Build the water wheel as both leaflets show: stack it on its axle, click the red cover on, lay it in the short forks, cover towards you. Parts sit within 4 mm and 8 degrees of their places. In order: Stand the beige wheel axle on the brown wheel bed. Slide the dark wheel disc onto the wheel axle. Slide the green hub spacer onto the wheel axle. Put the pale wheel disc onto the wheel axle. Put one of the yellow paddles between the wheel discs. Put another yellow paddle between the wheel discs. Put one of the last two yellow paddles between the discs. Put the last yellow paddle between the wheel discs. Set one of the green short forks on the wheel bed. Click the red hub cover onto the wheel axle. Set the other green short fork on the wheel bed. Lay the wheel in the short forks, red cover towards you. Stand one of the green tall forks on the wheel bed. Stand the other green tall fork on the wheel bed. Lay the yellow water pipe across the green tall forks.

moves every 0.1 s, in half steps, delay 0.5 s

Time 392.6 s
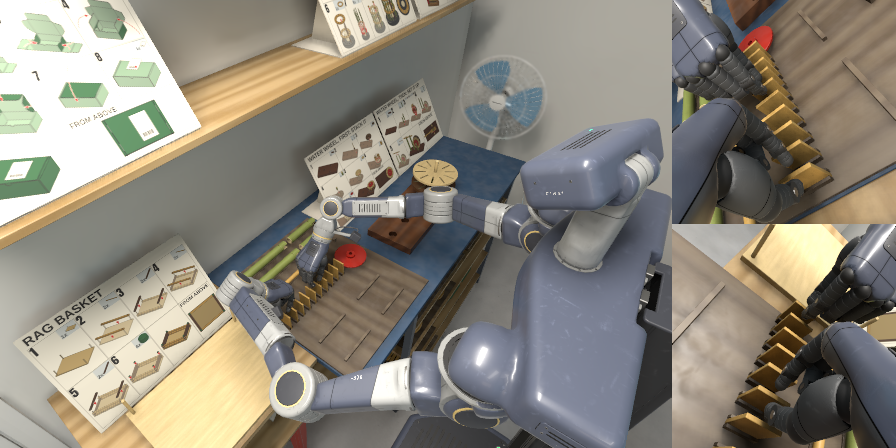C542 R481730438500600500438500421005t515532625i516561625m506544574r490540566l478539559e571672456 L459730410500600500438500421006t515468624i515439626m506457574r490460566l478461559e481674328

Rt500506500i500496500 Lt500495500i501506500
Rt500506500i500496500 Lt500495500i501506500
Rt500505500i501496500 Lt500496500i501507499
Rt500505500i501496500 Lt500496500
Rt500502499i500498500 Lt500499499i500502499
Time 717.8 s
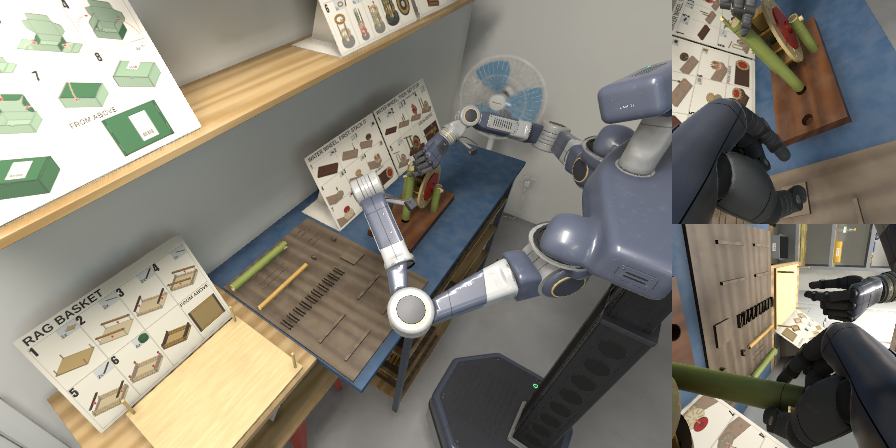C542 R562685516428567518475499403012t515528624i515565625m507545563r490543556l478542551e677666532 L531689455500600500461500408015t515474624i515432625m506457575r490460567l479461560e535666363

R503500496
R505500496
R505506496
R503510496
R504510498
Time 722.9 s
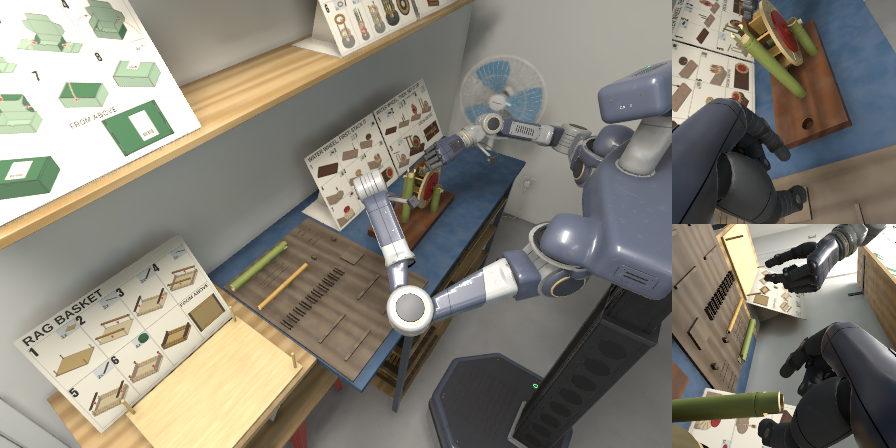C542 R571682513434572521443471423028t515517624i515577626m507543574r490540566l479539560e693667529 L533689457500600500460500408015t515474624i515432625m506457575r490460567l479461560e535666364

R512494503478530500500
R513494505478530500500
R516494510480530501500
R518492516480530501500
R521492517480530501500
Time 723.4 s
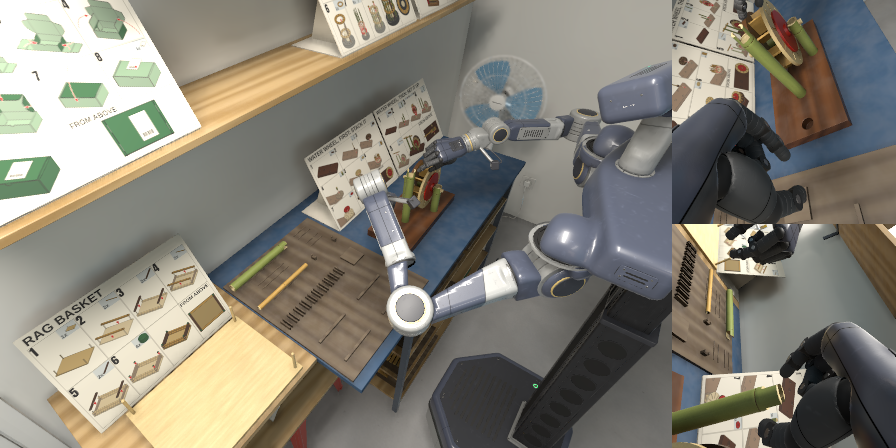C542 R572681512441577525425459448028t515517624i515577626m507543574r490540566l479539560e697655530 L533689457500600500460500408015t515474624i515432625m506457575r490460567l479461560e535666364

R526492517480530501500
R528492522479530499500
R529492524479530499500
R533490527482530500500
R536490529482530500500e518504491
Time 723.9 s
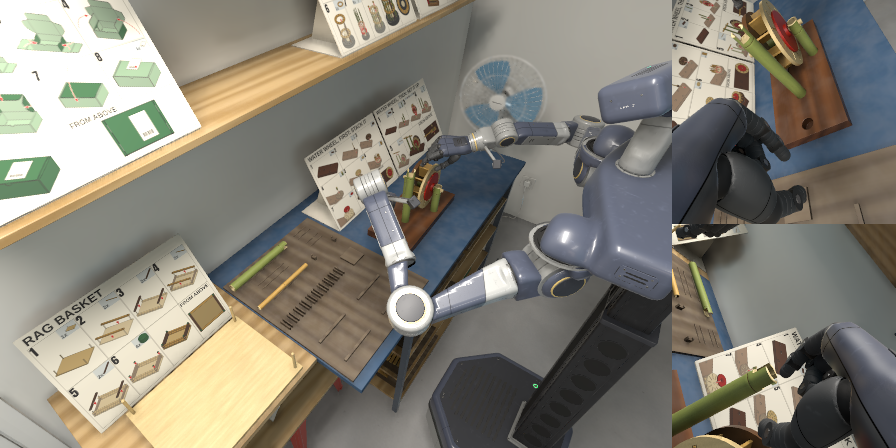C542 R576680516448582525414452480028t515517624i515577626m507543574r490540566l479539560e700660528 L533689457500600500460500408015t515474624i515432625m506457575r490460567l479461560e535666364

R539490530479530499500
R540488534479530499500
R544490537481530498500
R545490538482530500500
R548488539482530500500e522490490
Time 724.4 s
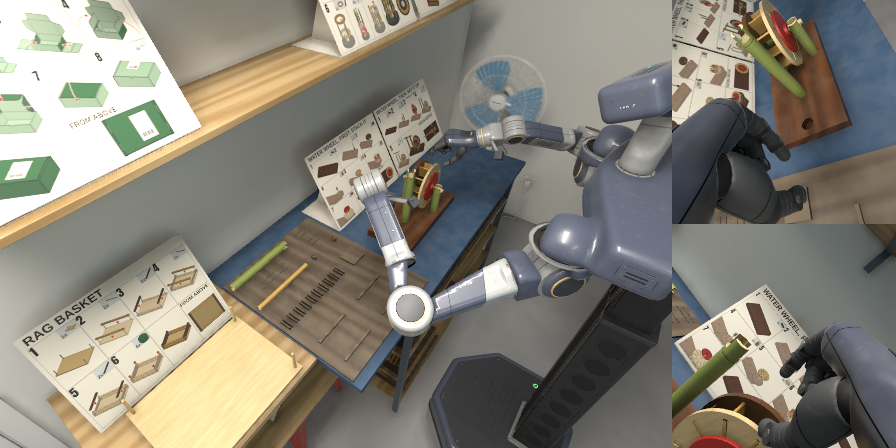C542 R584678523455587522414452515028t515517624i515577626m507543574r490540566l479539560e703668525 L533689457500600500460500408015t515474624i515432625m506457575r490460567l479461560e535666364

R548488539479528499500e523484492
R548488541479528499500e518486491
R548488541480530501500e514486491
R546488540482530500500e513484494
R546490540481528498500e514484496
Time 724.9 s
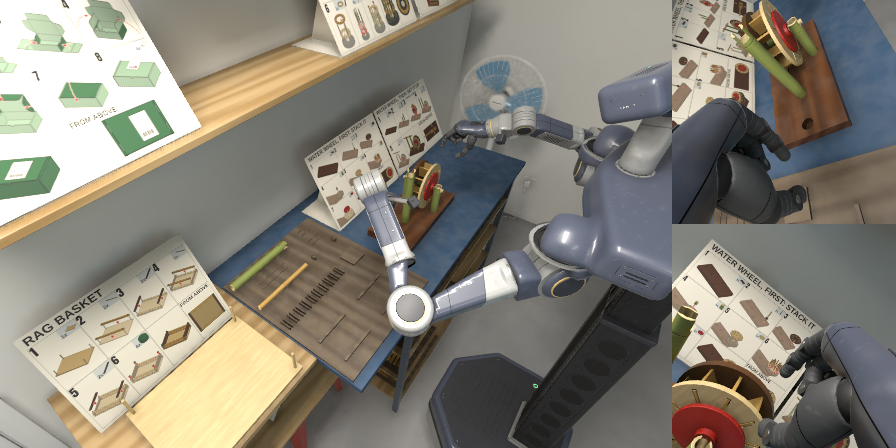C542 R596675533462591517423458548028t515517624i515577626m507543574r490540566l479539560e709668522 L533689457500600500460500408015t515474624i515432625m506457575r490460567l479461560e535666364

R543490535482526500500
R535492528487522500500
R522494518493514499500
R513496509496508500500
hold
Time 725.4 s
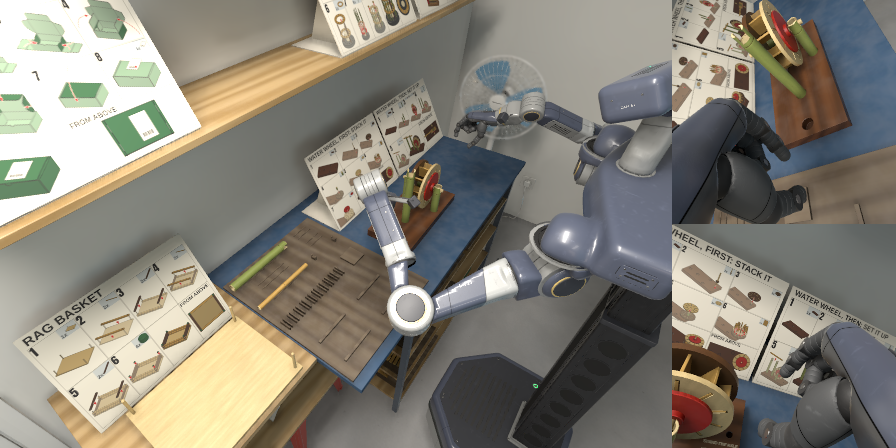C542 R609672545466594509440471575028t515517624i515577626m507543574r490540566l479539560e715664519 L533689457500600500460500408015t515474624i515432625m506457575r490460567l479461560e535666364

hold
hold
hold
hold
R498498496
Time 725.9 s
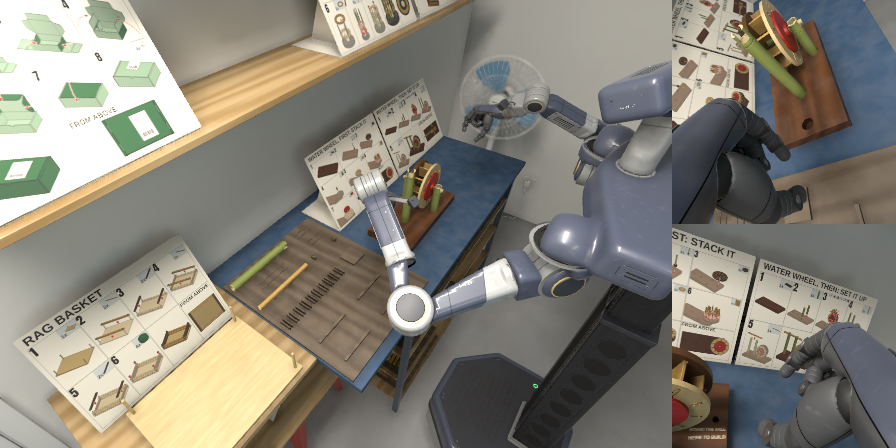C542 R616671551467594505452479585028t515517624i515577626m507543574r490540566l479539560e717662518 L533689457500600500460500408015t515474624i515432625m506457575r490460567l479461560e535666364

hold
R501498497
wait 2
B501502501
B502509505
B504518510
B507527515
R492496488501500497500 B509535519
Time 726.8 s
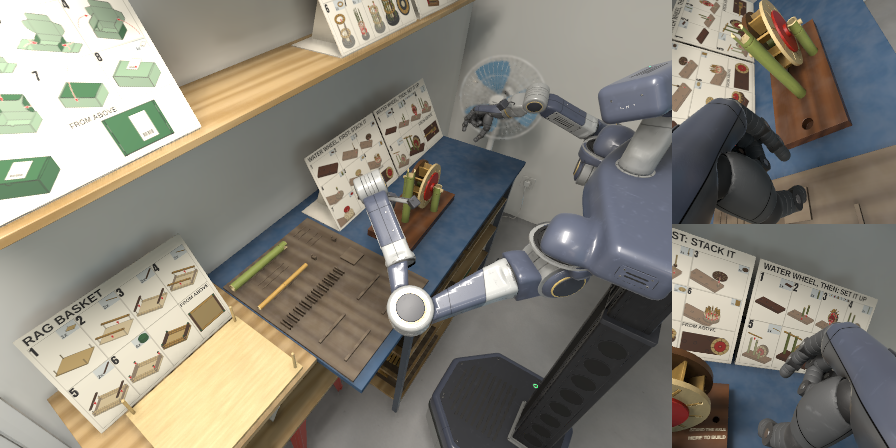C542 R616671551467594505452479585028t515517624i515577626m507543574r490540566l479539560e717662518 L533689457500600500460500408015t515474624i515432625m506457575r490460567l479461560e535666364

B510543523
B512550527
B513555531
B514559533
R501498497 B515562534
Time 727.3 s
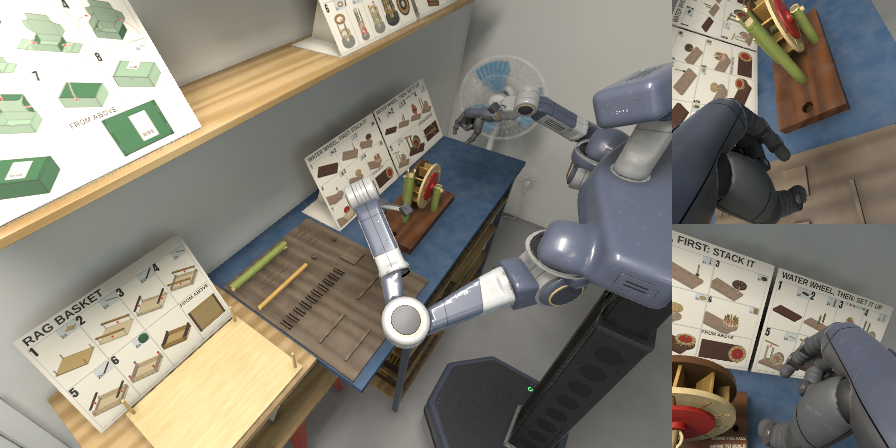C542 R604671544467594504449479583028t515517624i515577626m507543574r490540566l479539560e708662515 L524689447499600500463499407015t515474624i515432625m506457575r490460567l479461560e530666356

B515565535
B515565536
B515564536
B514562535
B513559532
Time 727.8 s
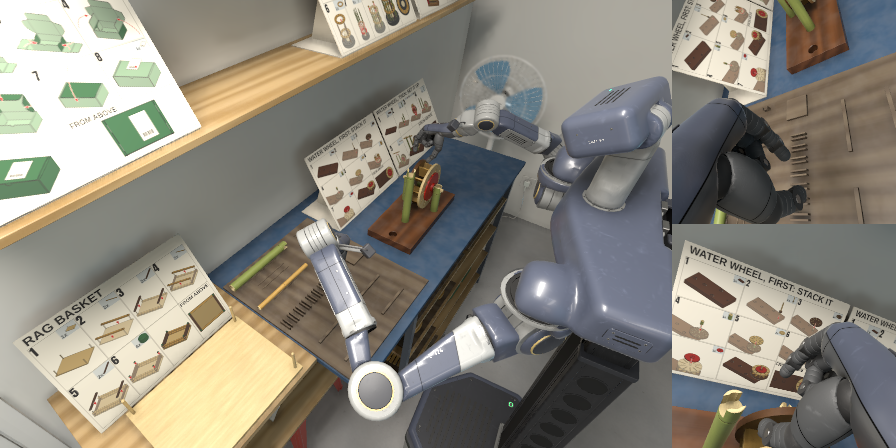C542 R564671517467595500440479577028t515517624i515577626m507543574r490540566l479539560e673662502 L496689412499600500474500403015t515474624i515432625m506457575r490460567l479461560e514666324

B513554530
B512548527
B510542523
B508534518
B506525514
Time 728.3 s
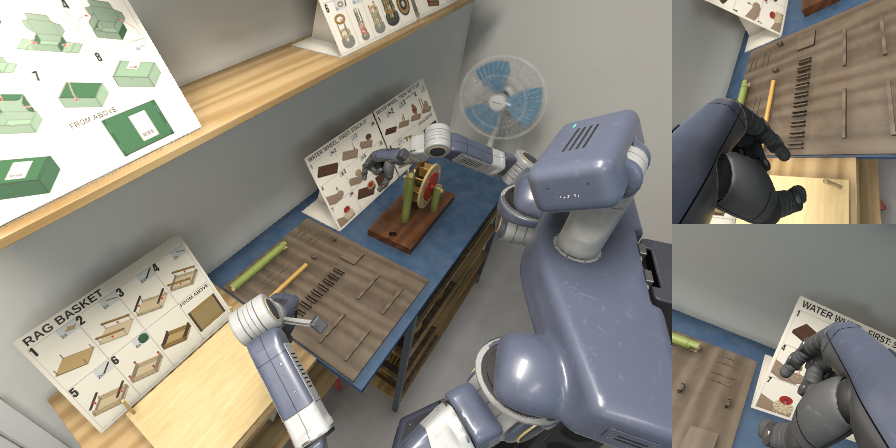C542 R521671479468595496430479568028t515517624i515577626m507543574r490540566l479539560e632662479 L469689366500600500488500401015t515474624i515432625m506457575r490460567l479461560e498666281

B504516509
B502507504
hold
hold
hold
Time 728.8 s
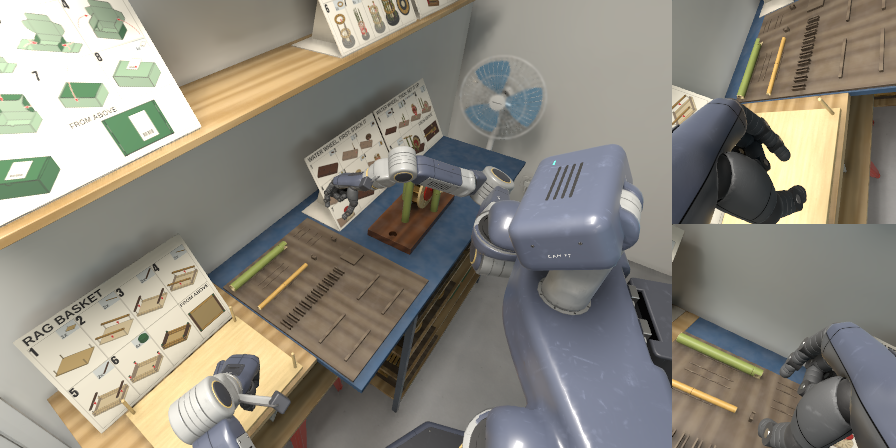C542 R496671451469595493424479561028t515517624i515577626m507543574r490540566l479539560e604662460 L454689333500600500497500400015t515474624i515432625m506457575r490460567l479461560e491666250

hold
hold
R492506502
R484518512
R468536526
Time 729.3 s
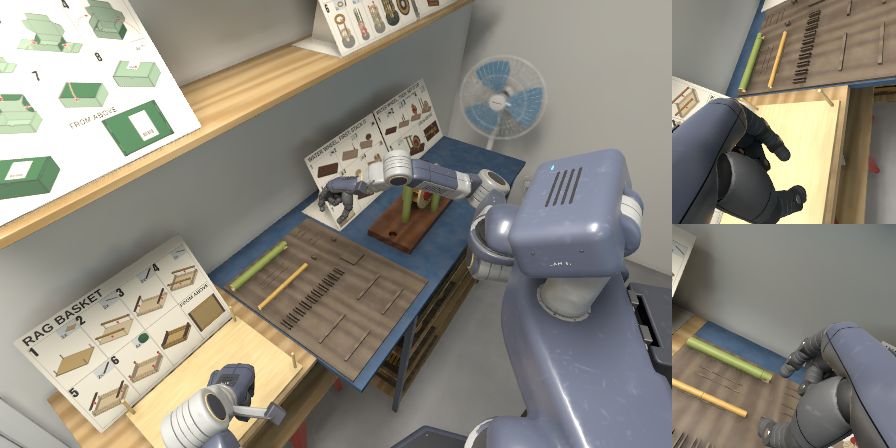C542 R494671449468595492423479561028t515517624i515577626m507543574r490540566l479539560e600662456 L453689330499600500498500400015t515474624i515432625m506457575r490460567l479461560e490666245

R454552538
R443562543e461524501
R439564544
R437566545
R437568545
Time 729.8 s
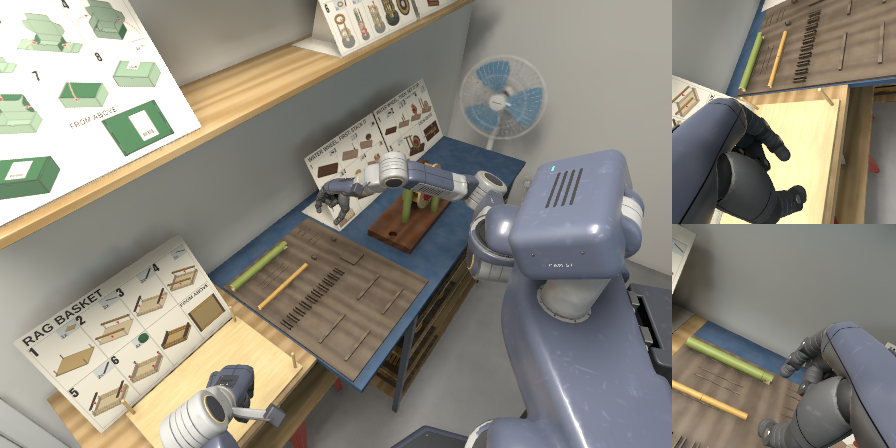C542 R491674450468595492423479560028t515517624i515577626m507543574r490540566l479539560e598663457 L453689330500600500498500400015t515474624i515432625m506457575r490460567l479461560e490666245

R438568547e450518497
R436566548
R436566548
R438568547
R441570544
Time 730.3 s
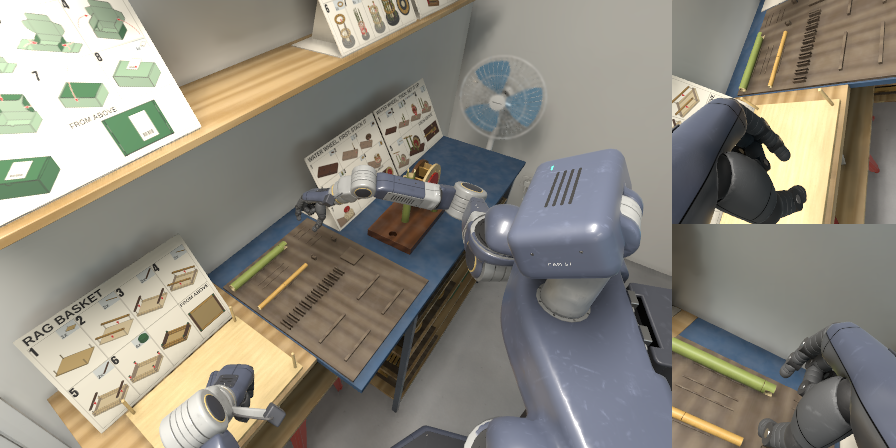C542 R474692463469595492423480560028t515517624i515577626m507543574r490540566l479539560e588670456 L453689330500600500498500400015t515474624i515432625m506457575r490460567l479461560e490666245

R445572542501500502500e434512483
R455574535e440510482
R468572526
R479554517
R489532510
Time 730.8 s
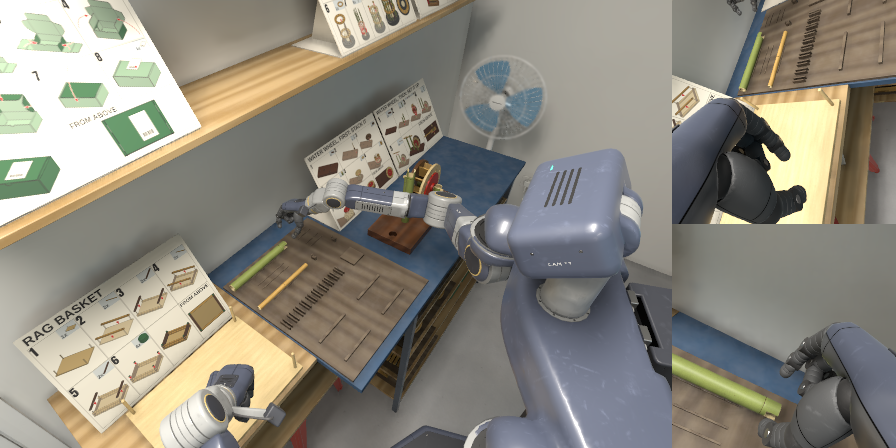C542 R456712476469595492423480560028t515517624i515577626m507543574r490540566l479539560e572676454 L453689330500600500498500400015t515474624i515432625m506457575r490460567l479461560e490666245

R497514504
hold
hold
hold
hold
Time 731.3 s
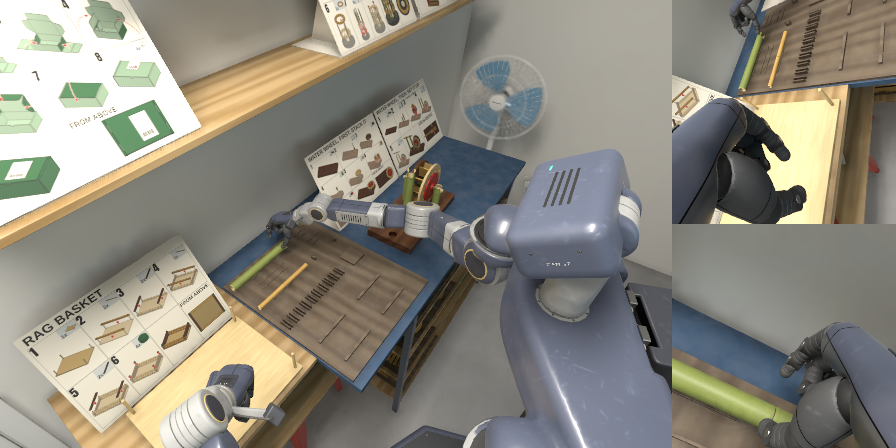C542 R446730483469595492423480560028t515517624i515577626m507543574r490540566l479539560e558679449 L453689330500600500498500400015t515474624i515432625m506457575r490460567l479461560e490666245

hold
hold
R502496499
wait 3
R502508499
R504520498
R504530498501500502500
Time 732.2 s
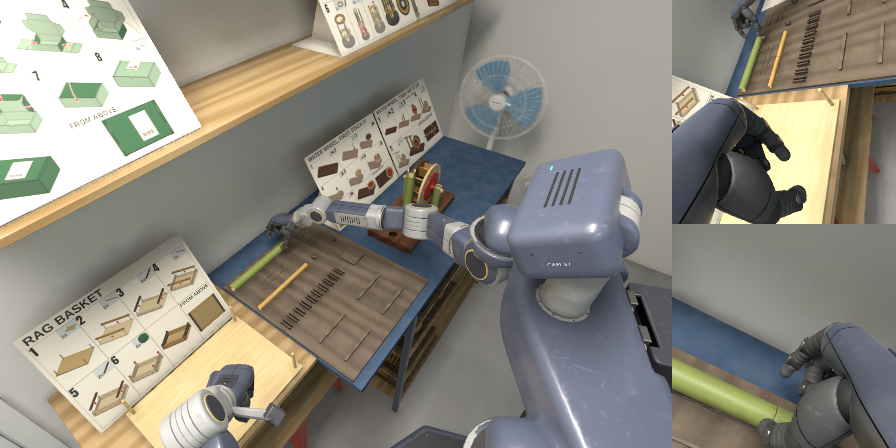C542 R445731484468595492423479560028t515517624i515577626m507543574r490540566l479539560e557680449 L453689330500600500498500400015t515474624i515432625m506457575r490460567l479461560e490666245

R504534500
R504530500
R504520498
R503510496
hold
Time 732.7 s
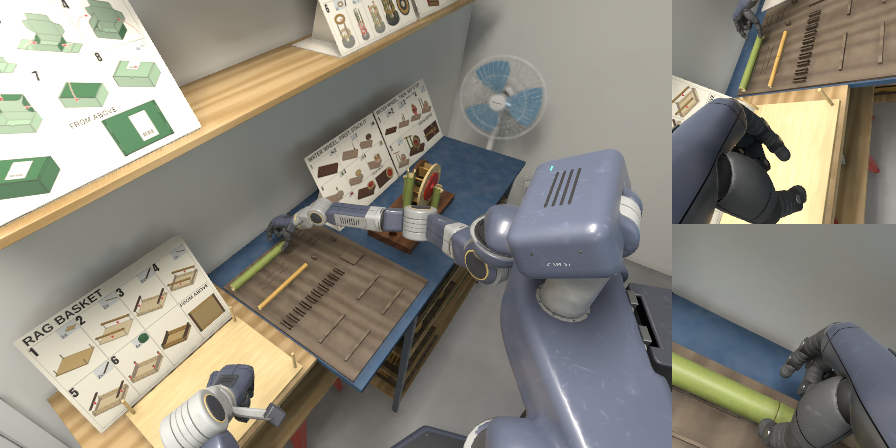C542 R445734484468595492423479560028t515517624i515577626m507543574r490540566l479539560e556681448 L453689330500600500498500400015t515474624i515432625m506457575r490460567l479461560e490666245

hold
Rt500504500i500495500
Ri500494500
Rt500504500i500494500
Rt500504500i500494500
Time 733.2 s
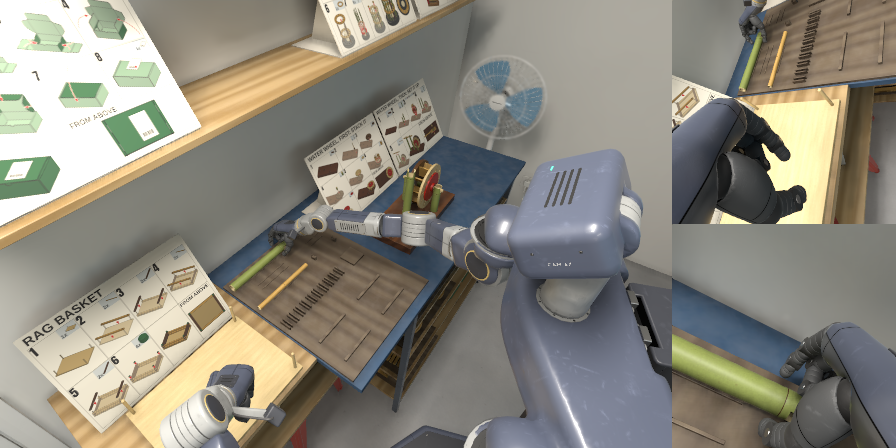C542 R446740484468594492423479560027t515518624i515577626m507543574r490540566l479539560e555684446 L453689330500600500498500400015t515474624i515432625m506457575r490460567l479461560e490666245

Rt500504500i500494500
R502500499t500504500i500494500
Rt499504500i500493500
Rt499504500i500493500
Rt499502500i500496499
Rt500507498i501493497m500500499r500500499l500500499
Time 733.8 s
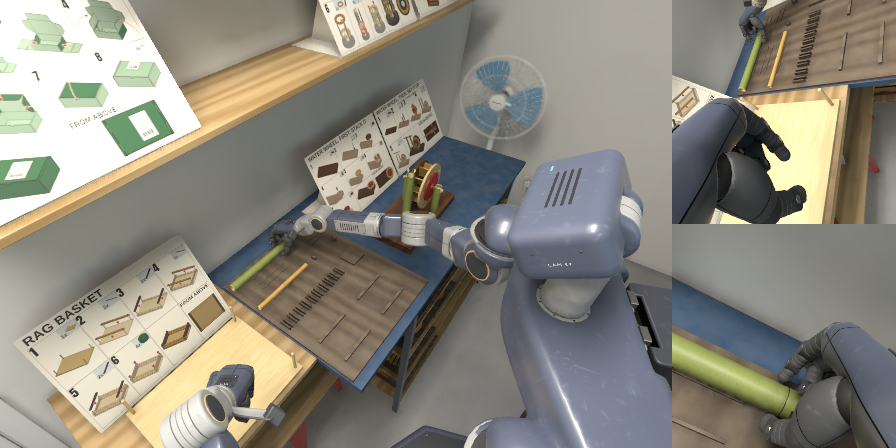C542 R446740484468594492423479560020t515522624i515570626m507543574r490540566l479539560e555684446 L453689330500600500498500400015t515474624i515432625m506457575r490460567l479461560e490666245

Rt501511497i502489496m500500497r500500497l501500497
Rt501512497
Rt501513497i502489497m500500497r500500497l501501497
Rt500512498m500500497r500500497l500500497
Rm500500497r500500497l500500498
